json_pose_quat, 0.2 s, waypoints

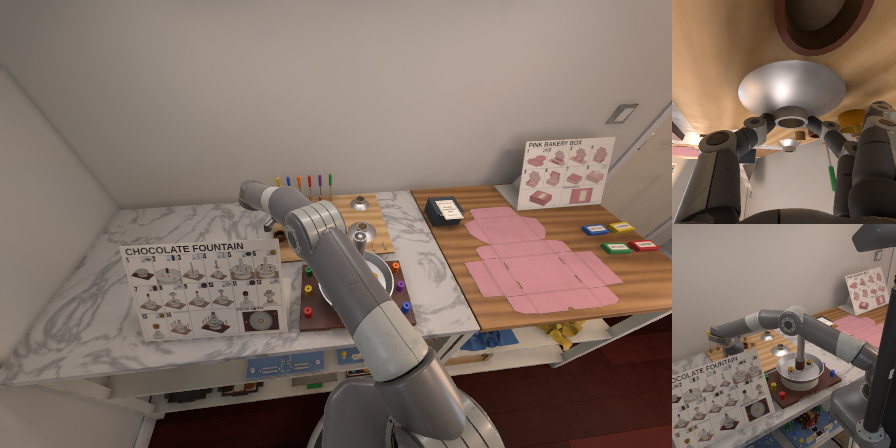R 737 314 53, 34 -50 -80, 85 52 4, 40, tips 0 -23 176, 30 113 166, 0 40 179, -30 118 163. Base. Camera 21 160 782, 70 3 -71, 4 -100 0
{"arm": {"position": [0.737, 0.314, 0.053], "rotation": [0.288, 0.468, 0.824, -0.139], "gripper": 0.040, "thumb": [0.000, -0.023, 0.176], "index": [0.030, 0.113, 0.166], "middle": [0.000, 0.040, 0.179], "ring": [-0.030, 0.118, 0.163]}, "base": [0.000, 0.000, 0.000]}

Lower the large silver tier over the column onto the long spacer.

{"arm": {"position": [0.737, 0.313, 0.063], "rotation": [0.289, 0.469, 0.824, -0.136], "gripper": 0.025, "thumb": [0.000, -0.009, 0.171], "index": [0.030, 0.109, 0.169], "middle": [0.000, 0.016, 0.173], "ring": [-0.030, 0.110, 0.169]}}
